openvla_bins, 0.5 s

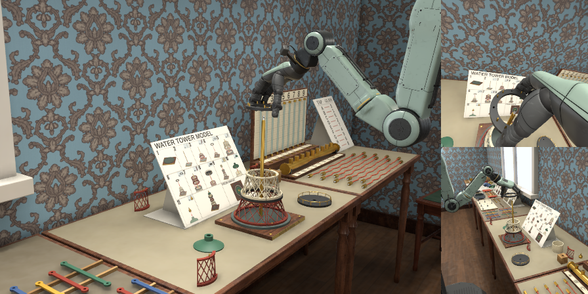R 136 -122 1465, -33 94 12, -45 -27 85, 109, tips 20 -11 148, 28 119 150, 5 115 150, -16 114 145. Base. Camera 1348, 1 -98 -22

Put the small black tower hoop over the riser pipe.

137 156 148 128 128 128 209 128 128 128 128 128 128 128 128 128 128 128 128 128 128 128
